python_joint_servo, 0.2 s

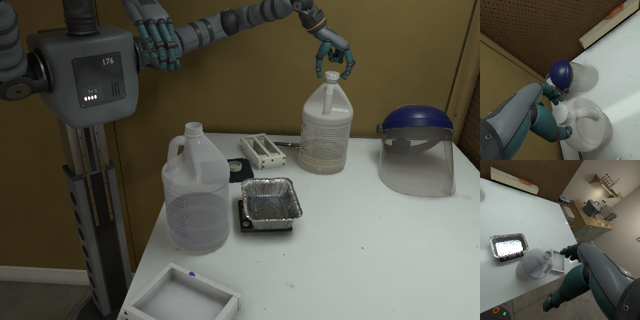R joints 143 11 -84 100 -73 96 -89, 319 57 421, 0 0 -100, 100 0 0, 96, tips 15 -12 123, 21 106 124, 4 106 125, -13 107 122, -28 104 102. L joints 7 100 10 78 75 -78 36, 392 581 303, 0 -1 -100, -68 -74 1, 55, tips 15 -12 125, 23 -82 125, 7 -82 125, -10 -41 65, -22 -40 59. Torso joints 787. Camera 1076 -379 643, -66 58 -48, 66 75 1
right.servo_j([2.499, 0.186, -1.468, 1.749, -1.269, 1.667, -1.548])
right.gripper.move(0.096)
right.move_thumb(0.015, -0.012, 0.123)
right.move_index(0.021, 0.106, 0.124)
right.move_middle(0.004, 0.106, 0.125)
right.move_ring(-0.013, 0.107, 0.122)
right.move_little(-0.028, 0.104, 0.102)
left.servo_j([0.116, 1.744, 0.174, 1.368, 1.316, -1.366, 0.627])
left.gripper.move(0.055)
left.move_thumb(0.015, -0.012, 0.125)
left.move_index(0.023, -0.082, 0.125)
left.move_middle(0.007, -0.082, 0.125)
left.move_ring(-0.010, -0.041, 0.065)
left.move_little(-0.022, -0.040, 0.059)
torso.move(0.787)

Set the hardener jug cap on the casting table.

right.servo_j([2.499, 0.186, -1.468, 1.751, -1.270, 1.667, -1.547])
left.servo_j([0.178, 1.678, 0.208, 1.241, 1.489, -1.336, 0.097])
left.move_thumb(0.014, -0.012, 0.125)
left.move_middle(0.007, -0.081, 0.125)
left.move_ring(-0.010, -0.041, 0.066)
left.move_little(-0.022, -0.039, 0.059)
